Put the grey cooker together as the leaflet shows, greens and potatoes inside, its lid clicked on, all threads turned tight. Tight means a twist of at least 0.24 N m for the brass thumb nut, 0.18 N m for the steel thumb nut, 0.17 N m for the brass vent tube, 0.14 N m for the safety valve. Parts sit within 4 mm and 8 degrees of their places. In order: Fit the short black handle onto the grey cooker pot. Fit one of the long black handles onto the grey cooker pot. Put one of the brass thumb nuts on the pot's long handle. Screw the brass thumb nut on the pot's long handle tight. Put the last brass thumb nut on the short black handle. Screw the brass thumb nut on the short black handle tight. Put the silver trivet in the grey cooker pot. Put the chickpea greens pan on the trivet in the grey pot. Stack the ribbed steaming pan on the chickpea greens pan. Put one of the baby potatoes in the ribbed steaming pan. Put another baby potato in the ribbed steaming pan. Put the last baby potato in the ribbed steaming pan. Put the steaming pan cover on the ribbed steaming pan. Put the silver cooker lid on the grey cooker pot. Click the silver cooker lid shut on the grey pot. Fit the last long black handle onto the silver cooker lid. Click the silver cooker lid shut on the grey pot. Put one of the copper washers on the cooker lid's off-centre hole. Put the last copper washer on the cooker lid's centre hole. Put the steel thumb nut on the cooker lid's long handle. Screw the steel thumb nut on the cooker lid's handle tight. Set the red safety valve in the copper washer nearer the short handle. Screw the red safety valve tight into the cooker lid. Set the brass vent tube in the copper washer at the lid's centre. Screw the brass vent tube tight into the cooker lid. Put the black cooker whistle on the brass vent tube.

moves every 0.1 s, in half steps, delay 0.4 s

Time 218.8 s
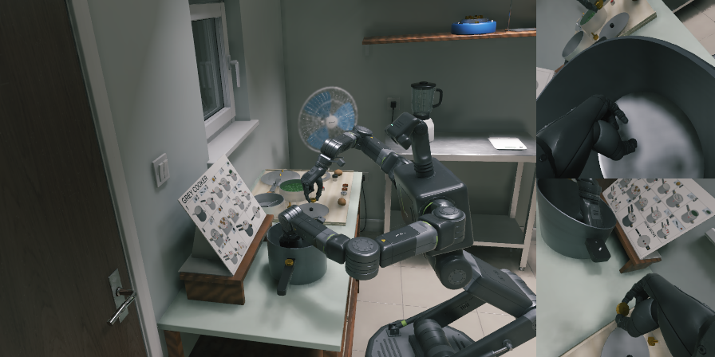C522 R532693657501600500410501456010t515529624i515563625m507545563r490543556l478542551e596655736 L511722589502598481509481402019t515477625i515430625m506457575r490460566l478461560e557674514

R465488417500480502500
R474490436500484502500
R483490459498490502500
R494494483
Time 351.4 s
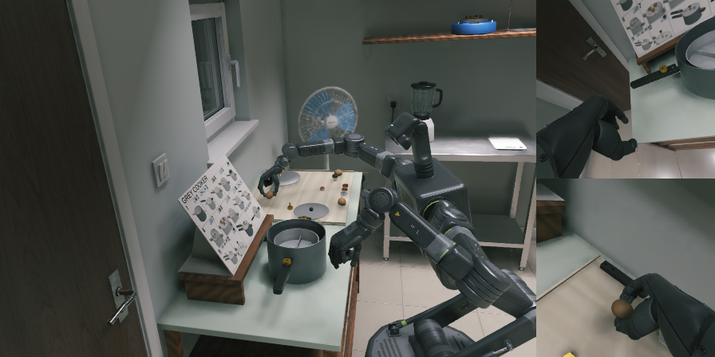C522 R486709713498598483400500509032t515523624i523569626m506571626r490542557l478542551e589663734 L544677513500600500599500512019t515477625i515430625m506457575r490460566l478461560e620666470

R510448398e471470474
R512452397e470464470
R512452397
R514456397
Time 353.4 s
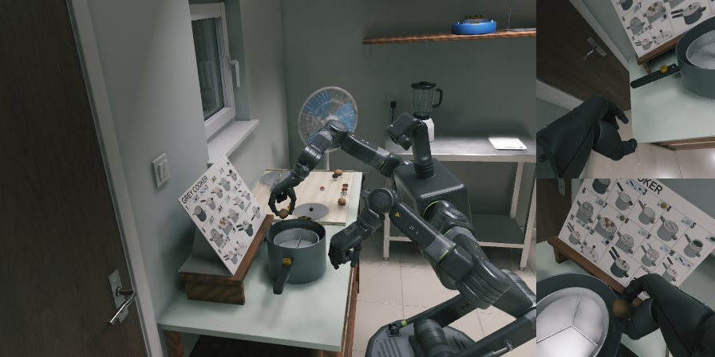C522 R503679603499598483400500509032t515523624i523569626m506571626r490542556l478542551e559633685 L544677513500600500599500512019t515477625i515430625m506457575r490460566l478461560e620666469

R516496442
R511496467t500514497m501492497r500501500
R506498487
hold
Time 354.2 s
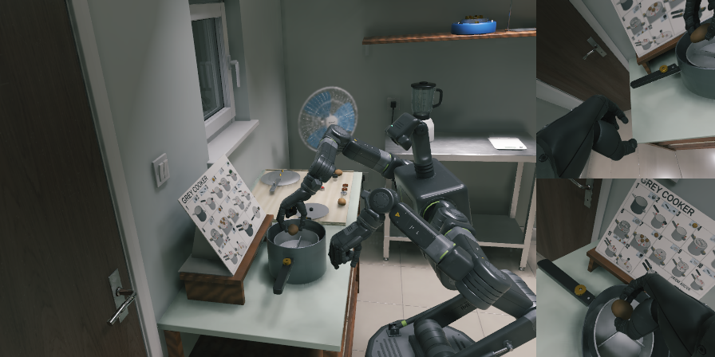C522 R509679574499598483400500509032t515523624i524569626m507571625r490543556l478542551e557630658 L544677513500600500599500512019t515477625i515430625m506457575r490460566l478461560e620666470

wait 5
R501496506
hold
hold
R504498503
hold
hold
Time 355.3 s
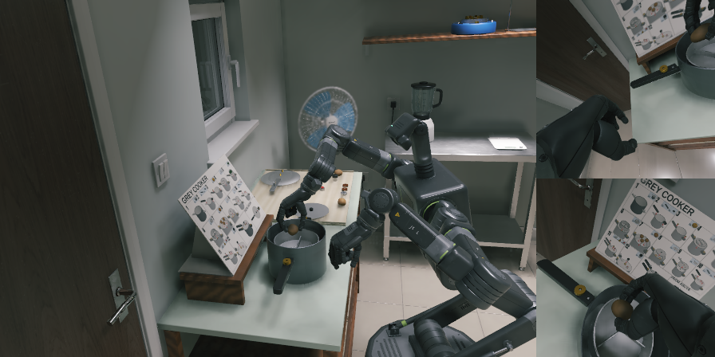C522 R509679575499598482400500509032t515523624i524569626m507571625r490543556l478542551e557630658 L544677513500600500599500512019t515477625i515430625m506457575r490460566l478461560e620666470

R502510502t502514497i499494498
R502526502
R504544503
R504554503
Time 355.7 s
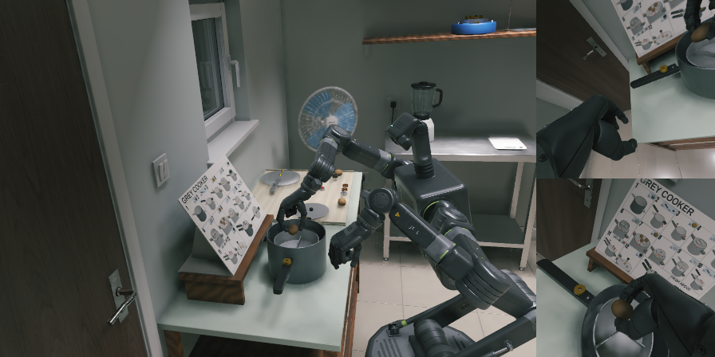C522 R509679575499598482400500509032t515523624i524569626m507571625r490543556l478542551e557630659 L544677513500600500599500512019t515477625i515430625m506457575r490460566l478461560e620666470

R502562502e488522496
R502562502e489522492
R504550501e491518491
R504536503
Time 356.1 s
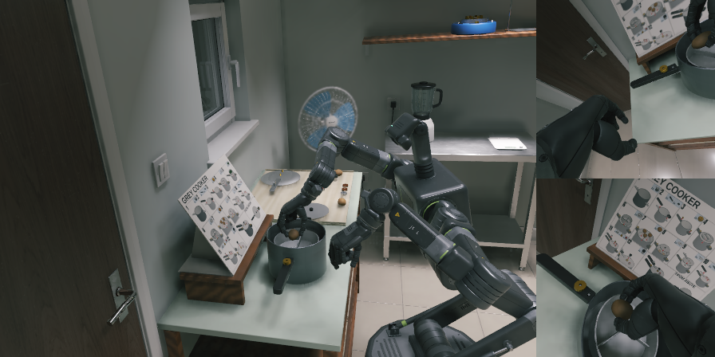C522 R510686575499598483400500509032t515523624i524569625m507570625r490543556l478542551e556633659 L544677513500600500599500512019t515477625i515430625m506457575r490460566l478461560e620666470

R502522502
R502518502
R502514502
R502512502
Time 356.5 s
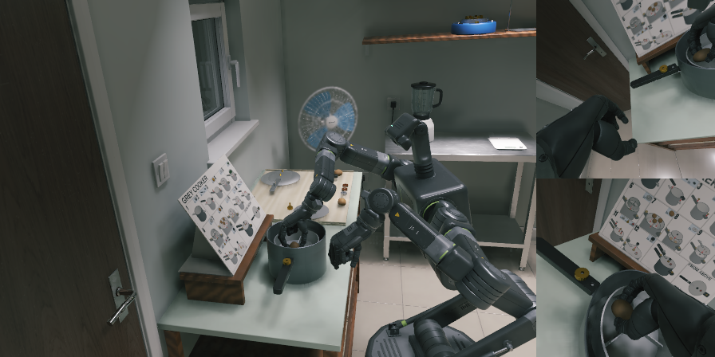C522 R510698575499598483400500509032t515523624i524569625m507570625r490543556l478542551e553637658 L544677513500600500599500512019t515477625i515430625m506457575r490460566l478461560e620666470

R502506502
hold
hold
hold
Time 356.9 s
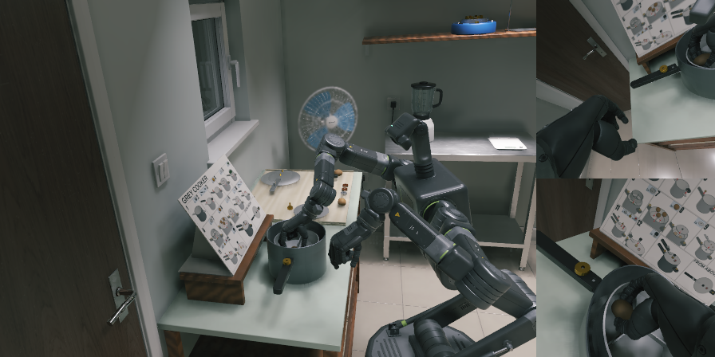C522 R509702575499598482400500509032t515523624i524569625m507570625r490543556l478542551e552639658 L544677513500600500599500512019t515477625i515430625m506457575r490460566l478461560e620666470

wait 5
Rt500507499i500497500m500496499
Rt500501500i500499500m500499500
Rt500499500i500501500m500501500
Rt500499500i500502500m500502500
Rt500498500i500503500m500502500
Rt500498500i500503500m500503500
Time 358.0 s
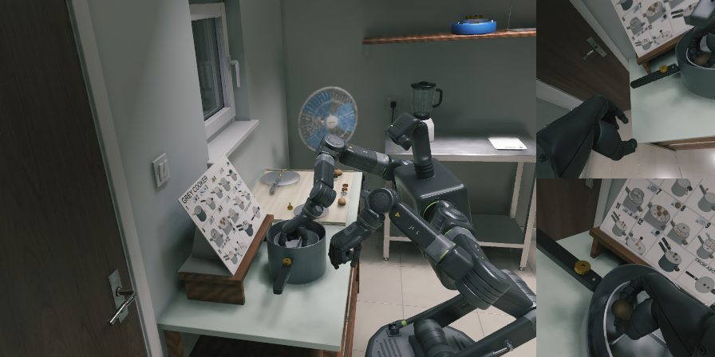C522 R509703575499598482400500509033t515522624i524569625m507571625r490543556l478542551e552640658 L544677513500600500599500512019t515477625i515430625m506457575r490460566l478461560e620666470

hold
Ri500502500r500500503l500500503
Rr500500504l501498505
Rm499500500r500496505l500499503
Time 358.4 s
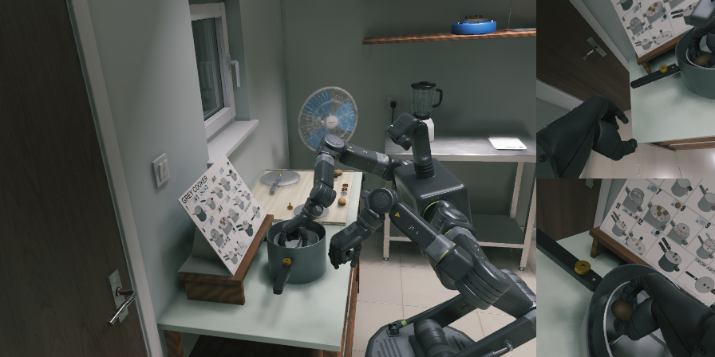C522 R509702575499598482400500509037t515520625i524572625m507573626r490543556l478542551e552640658 L544677513500600500599500512019t515477625i515430625m506457575r490460566l478461560e620666470

R502488502r500498505l501498504
R502470502r500500503l500499504
R505444509r500501503l501499503
R509420519502500500500r500500502l500500502
R514414542504502501500t500495500i500506500m500505500e524454532
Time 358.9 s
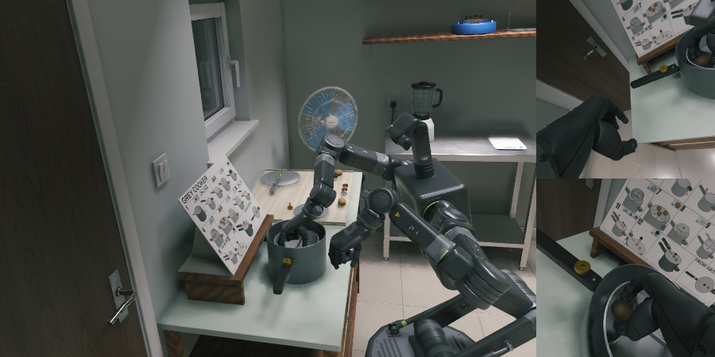C522 R509702575499598482400500509041t515519624i524574625m507575626r490542560l479541555e552640658 L544677513500600500599500512019t515477625i515430625m506457575r490460566l478461560e620666470

R525428570506502499500t500490500i500510500m500509500r500499501l500500501e527454554
R533454595506504499500e526466578
R536478606506504499500t500495500e524480588
R537494612508504499500e528488593
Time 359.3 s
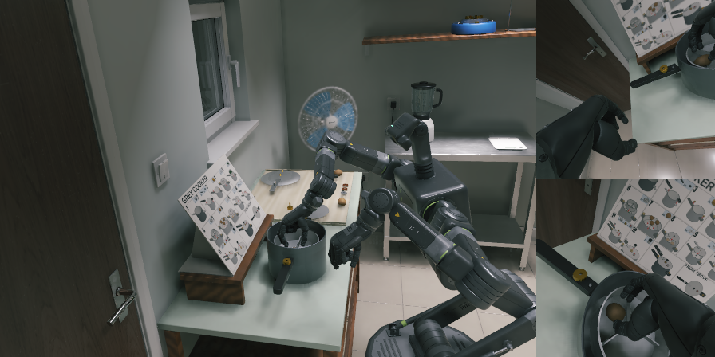C522 R510693577498599483400500509041t515519624i524574625m506575626r490541565l479539559e554636660 L544677513500600500599500512019t515477625i515430625m506457575r490460566l478461560e620666470

R537500612508504497500e530494589
R538498610508506497500e536496590
R538498610508506497500e540500588
R539500612508506497500e544506589
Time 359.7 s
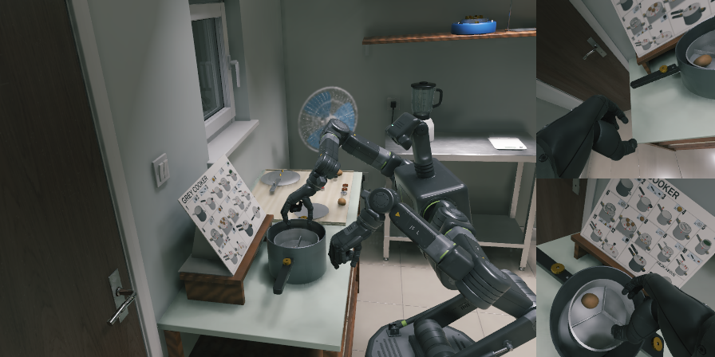C522 R516682594498599487401499511059t515510625i524584625m506584626r490540566l479539560e559628675 L544677513500600500599500512019t515477625i515430625m506457575r490460566l478461560e620666470

R539498612508504499500e551510588
R538498610508504499500e553518586
R538498610508504497500e559522585
R538500610508504497500e564528581
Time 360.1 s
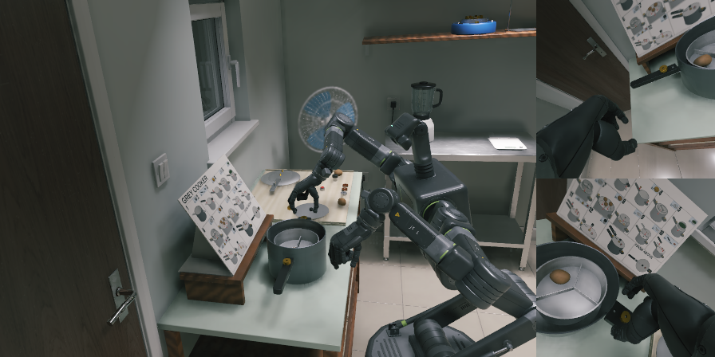C522 R523683617499600492401500515059t515509625i524584625m506584626r490540566l479539560e567627694 L544677513500600500599500512019t515477625i515430625m506457575r490460566l478461560e620666470

R538498610508506497500e568536582
R537500612508506497500e570544576
R538502610508504497500e573550569
R538504610508504499500
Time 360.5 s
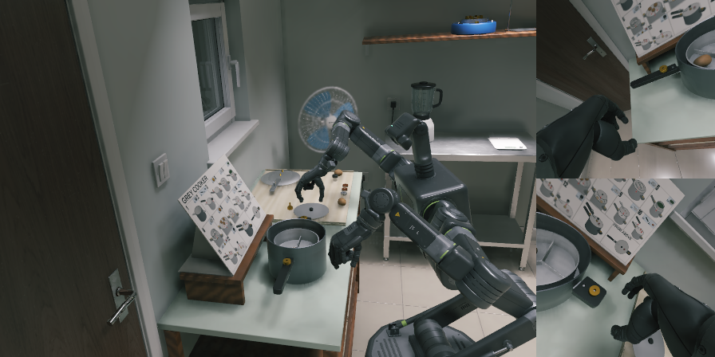C522 R530682639499600497402500518059t515509625i524584625m506584626r490540566l479539560e578631713 L544677513500600500599500512019t515477625i515430625m506457575r490460566l478461560e620666469

R536506610508506499500
R536508610508506497500
R536510610508504497500
R534512608508504497500
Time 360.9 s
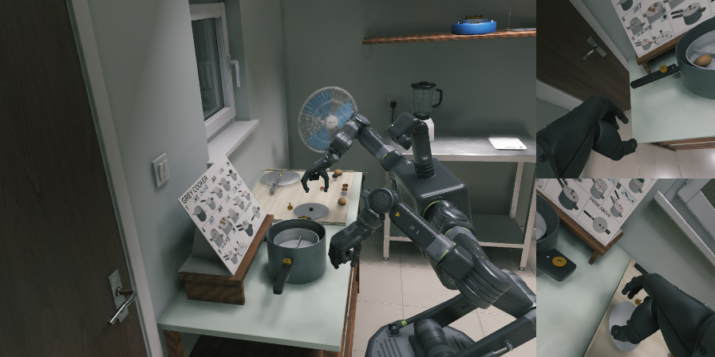C522 R538683662501600503402500521059t515509625i524584625m506584626r490540566l479539560e593640729 L544677513500600500599500512019t515477625i515430625m506457575r490460566l478461560e620666470

R534516608508504497500
R534518608508506497500
R534520608508506497500
R534522610510506497500
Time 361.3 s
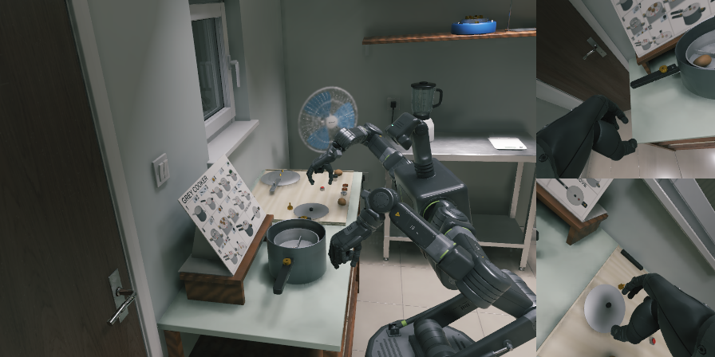C522 R545685685502600508403500524059t515509625i524584625m506584626r490540566l479539560e609656741 L544677513500600500599500512019t515477625i515430625m506457575r490460566l478461560e620666469

R532524607508504499500
R532526605508504499500
R534526608508504497500
R532524605508504497500
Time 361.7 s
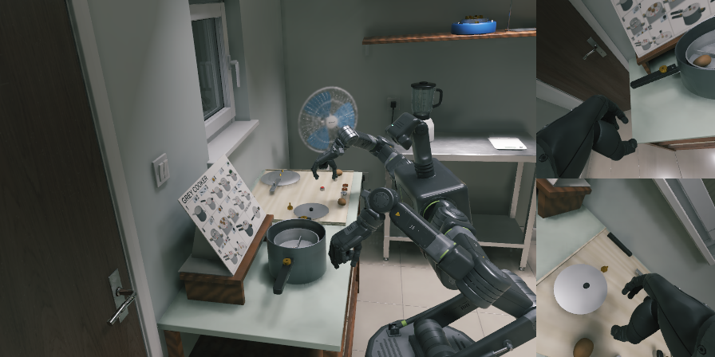C522 R552689708504599513404501528059t515509625i524584625m506584626r490540566l479539560e625674744 L544677513500600500599500512019t515477625i515430625m506457575r490460566l478461560e620666469

R532526605508506497500
R532526605508506497500e543532482
R532526607508504497500e535530483
R530526605508504499500e528522484
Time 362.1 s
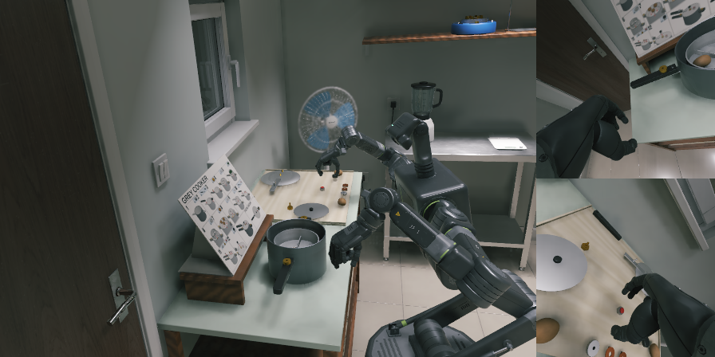C522 R559694730506598518405500531059t515509625i524584625m506584626r490540566l479539560e639688742 L544677513500600500599500512019t515477625i515430625m506457575r490460566l478461560e620666469

R530526605508506499500e526518485
R532526605508506497500e520514489
R532526605508504497500e515508492
R530526603508504497500e511504495
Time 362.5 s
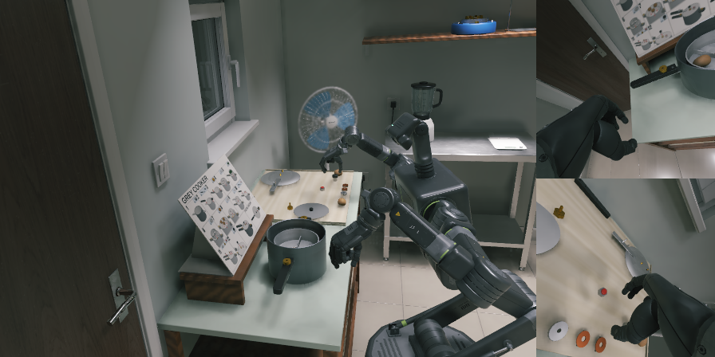C522 R565700753509597523406501534059t515509625i524584625m506584626r490540566l479539560e648695738 L544677513500600500599500512019t515477625i515430625m506457575r490460566l478461560e620666469

R527522599508504497500e504500499
R523520584506504499500
R516512561506502499500
R510508534
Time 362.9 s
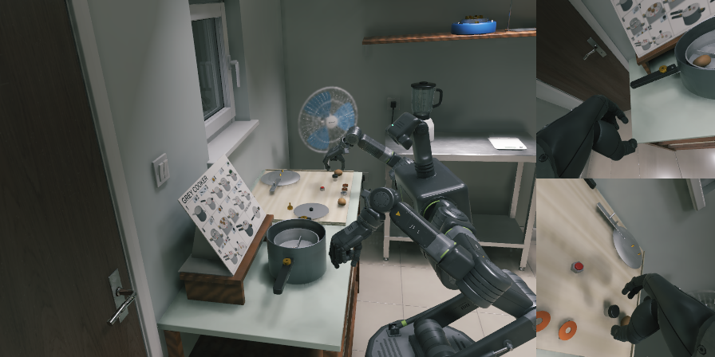C522 R572706775511596527407501537059t515509625i524584625m506584626r490540566l479539560e653698736 L544677513500600500599500512019t515477625i515430625m506457575r490460566l478461560e620666469

R502500512
hold
hold
hold
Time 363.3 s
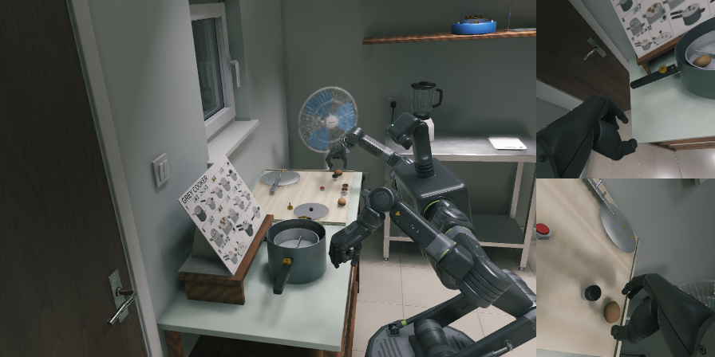C522 R577710793514594530408500540059t515509625i524584625m506584626r490540566l479539560e653698736 L544677514499600500599500512019t515477625i515430625m506457575r490460566l478461560e620666470

hold
R500498498500502500500
hold
hold
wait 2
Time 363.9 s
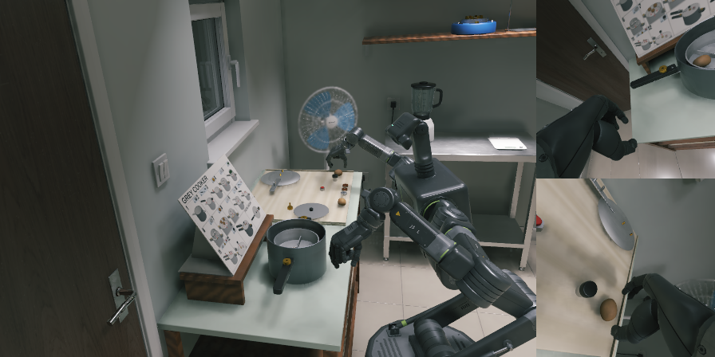C522 R578710795514594532408500539059t515509625i524584625m506584626r490540566l479539560e653697736 L544677513500600500599500512019t515477625i515430625m506457575r490460566l478461560e620666469

R498498498
R497498495
hold
hold
R498498498
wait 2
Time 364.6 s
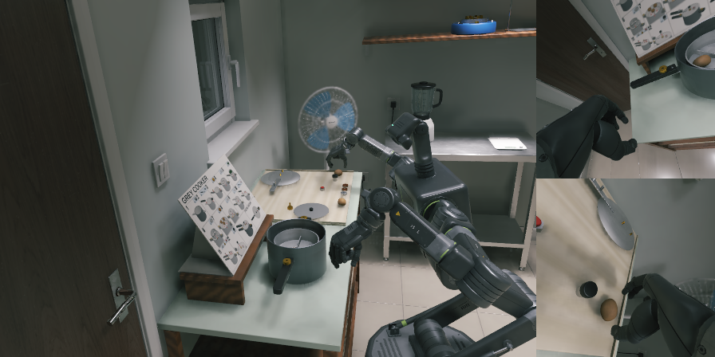C522 R577711794514594531408500540059t515509625i524584625m506584626r490540566l479539560e653697736 L544677513500600500599500512019t515477625i515430625m506457575r490460566l478461560e620666470

R500500500500496500500
R500504498500490500500
R502508498500488500500
R502510498500490500500
R500510498500494500500e503512494
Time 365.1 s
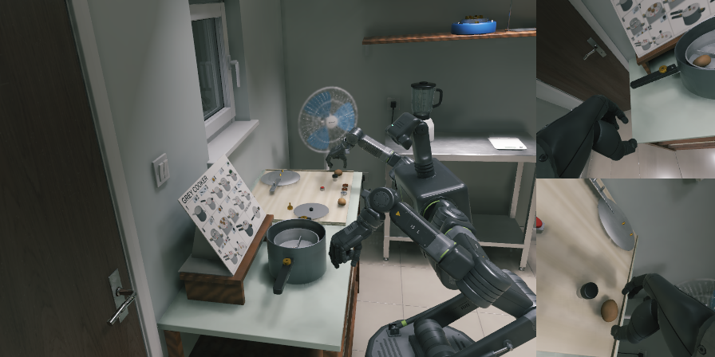C522 R577711794514594531408500540059t515509625i524584625m506584626r490540566l479539560e653697736 L544677513500600500599500512019t515477625i515430625m506457575r490460566l478461560e620666470

R500510498500496500500
R500508498
R500510498
R498510498
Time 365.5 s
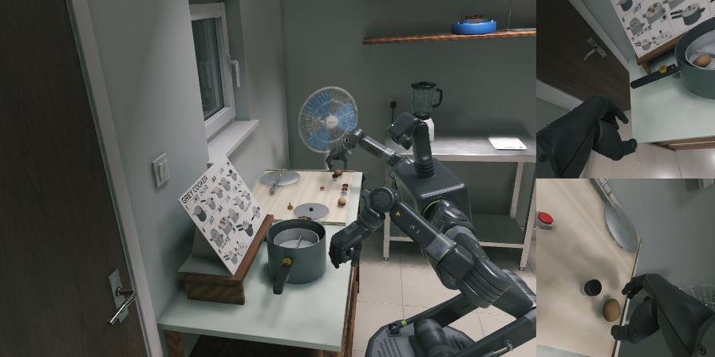C522 R577713794512594532406500533059t515509625i524584625m506584626r490540566l479539560e654698735 L544677513500600500599500512019t515477625i515430625m506457575r490460566l478461560e620666470

R498510498
R500508500
R500508500
R500510498
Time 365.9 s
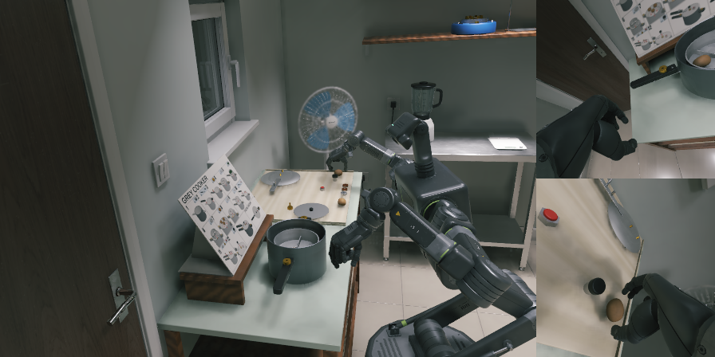C522 R578715794511594532405500532059t515509625i524584625m506584626r490540566l479539560e655699735 L544677513500600500599500512019t515477625i515430625m506457575r490460566l478461560e620666470

R500510498
R500506498
R498502500
hold
